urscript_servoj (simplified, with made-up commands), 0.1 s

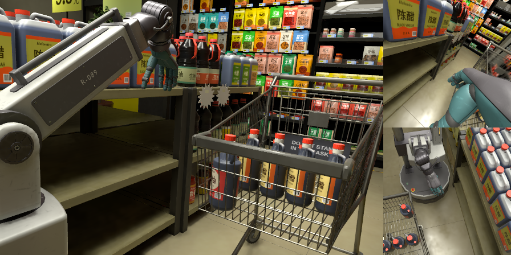R joints 2 124 21 17 -92 -1, 552 65 909, -9 22 -97, 98 17 -5, 93, tips 15 -10 122, 21 103 119, 4 105 123, -13 105 119, -28 101 98. Torso joints 323. Camera -180 -579 966, 82 54 -19, 56 -82 7
servoj([0.0316, 2.1697, 0.021, 0.2984, -1.6016, -0.0197])
rq_move(0)
set_thumb([0.015, -0.010, 0.122])
set_index([0.021, 0.103, 0.119])
set_middle([0.004, 0.105, 0.123])
set_ring([-0.013, 0.105, 0.119])
set_little([-0.028, 0.101, 0.098])
set_torso([0.323])

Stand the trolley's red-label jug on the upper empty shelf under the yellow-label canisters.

servoj([0.1829, 2.1277, 0.036, 0.4428, -1.6353, -0.1467])
